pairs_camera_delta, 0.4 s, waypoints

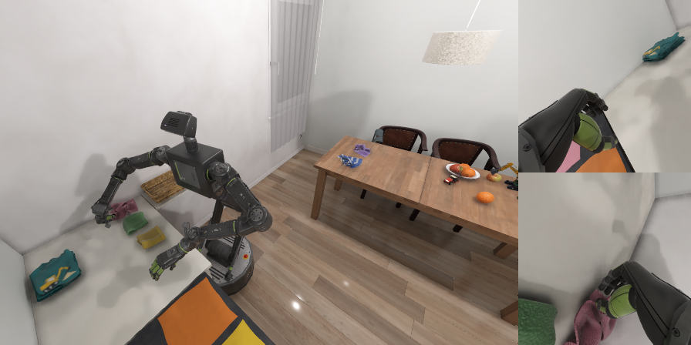R -996 311 1318, 4 17 99, -87 50 -5, 14, tips 15 32 124, 21 61 125, 4 60 125, -12 60 122, -28 62 109. L -426 435 869, -33 88 36, 78 3 63, 51, tips 15 -14 125, 21 -80 125, 4 -80 126, -13 -81 122, -28 -82 110. Base. Camera 1774, -4 -81 -58

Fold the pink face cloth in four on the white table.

R: position x=+4 y=-2 z=+0 grip=-12 thumb thumb_x=+0 thumb_y=+6 thumb_z=+0 index index_x=+0 index_y=-6 index_z=+0 middle middle_x=+0 middle_y=-8 middle_z=+0 ring ring_x=+0 ring_y=-9 ring_z=+0 little little_x=+0 little_y=-8 little_z=+0 | L: position x=+0 y=+0 z=+0 grip=+1 thumb thumb_x=-1 thumb_y=+0 thumb_z=+0 index index_x=+0 index_y=+0 index_z=+0 middle middle_x=+0 middle_y=+0 middle_z=+0 ring ring_x=+0 ring_y=+0 ring_z=+0 little little_x=+0 little_y=+1 little_z=+0 | base forward=+0 left=+0 turn_left=+0.0
